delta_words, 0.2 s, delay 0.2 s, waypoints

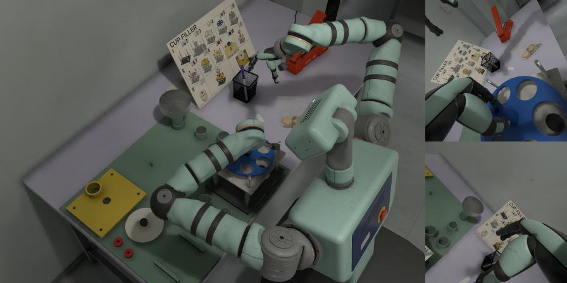R 152 898 1005, 0 100 0, -78 0 62, 81, tips 13 -10 103, 18 89 104, 3 90 105. L 104 1045 826, -2 100 1, 0 1 -100, 10, tips 14 -24 104, 13 -55 105, 5 -38 52. Base. Camera 1993, -1 78 63, 100 1 0

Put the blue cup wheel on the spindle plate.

R up 1 near 1 tipaway 0 L down 9 close 10t502482494i502518493m500500500 B500500500
